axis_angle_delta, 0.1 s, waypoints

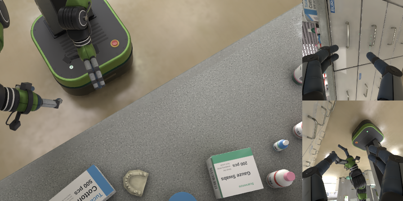R 551 -261 224, -27 32 -91, -77 -64 0, 74, tips 0 -46 145, 12 45 146, -12 45 147. L 541 -93 85, 91 -17 -37, -36 7 -93, 66, tips 0 42 145, 12 -41 147, -12 -41 146. Camera 989 -164 1102, -28 18 -94, 54 84 0

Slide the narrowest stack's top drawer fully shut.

right position: 0.0 0.0 0.0; gripper: 7.5; thumb: 0.0 0.1 0.0; index: 0.0 0.0 0.0; middle: 0.0 0.1 0.0
left position: -0.3 0.0 0.1; rotation: 0.11 0.99 0.09 0.4; gripper: 6.7; thumb: 0.0 0.0 0.0; index: 0.0 0.0 0.0; middle: 0.0 0.0 0.0
